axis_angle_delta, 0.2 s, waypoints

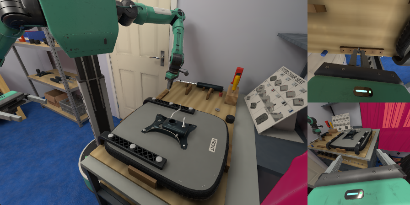R 291 -316 229, 63 73 -26, 76 -65 -1, 110. L 263 446 104, -20 -6 -98, 27 -96 0, 12. Base. Camera 947 -195 523, -70 51 -51, 59 80 -1

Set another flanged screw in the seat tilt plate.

right position: 0.0 0.0 0.0; rotation: 0.91 0.39 0.13 0.1
left position: 4.9 -2.4 1.1; rotation: 0.42 0.01 0.91 1.1; gripper: 0.0
base: 0.0 0.0 0.0
